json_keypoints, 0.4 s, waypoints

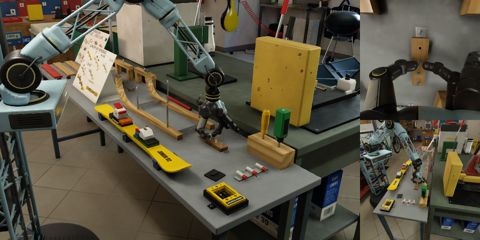R 784 52 30, 0 0 -100, 91 41 0, 10, tips 0 -18 158, 30 119 162, 0 16 160, -30 125 157. Base. Camera 432 -1310 722, 14 91 -40, 99 -16 0
{"arm": {"points": [784.0, 51.5, 150.3, 769.8, 45.5, 30.3, 797.5, 58.0, 30.3], "thumb": [0.0, -18.1, 158.1], "index": [30.3, 118.7, 162.2], "middle": [0.0, 15.6, 160.3], "ring": [-30.3, 124.6, 157.1]}, "base": [0.0, 0.0, 0.000]}

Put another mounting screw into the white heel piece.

{"arm": {"points": [783.7, 51.5, 150.3, 774.3, 47.7, 30.3, 792.5, 56.0, 30.3], "thumb": [0.0, -14.4, 157.7], "index": [30.3, 124.3, 156.5], "middle": [0.0, 9.1, 160.3], "ring": [-30.3, 124.7, 157.4]}}
